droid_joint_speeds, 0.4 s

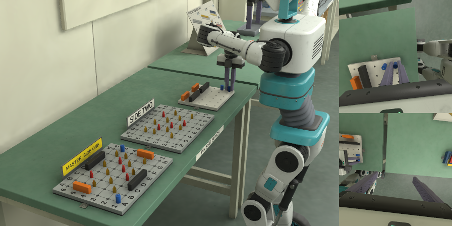R joints -17 109 43 102 114 -109 26, 360 -423 279, 0 0 -100, 0 -100 0, 128. L joints 97 -11 -106 83 -81 73 5, 357 -128 17, 0 -1 -100, -100 -6 0, 15. Torso joints 371. Base. Camera -422 1834 856, 45 -79 -42, -87 -50 -1

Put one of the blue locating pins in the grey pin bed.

[0.00, 0.00, 0.00, 0.00, 0.00, 0.00, 0.00, 0.00, 0.05, 0.02, 0.04, 0.01, 0.04, 0.04, -0.01, 1.00, 0.000, 0.000, 0.000, 0.000]
